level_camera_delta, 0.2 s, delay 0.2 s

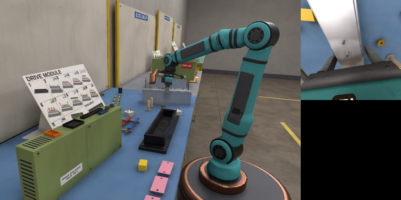R 121 370 1400, -7 100 0, -4 0 -100, 82. Camera 433, 1 28 96, 100 -4 0

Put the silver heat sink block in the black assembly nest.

R500500500500500500468
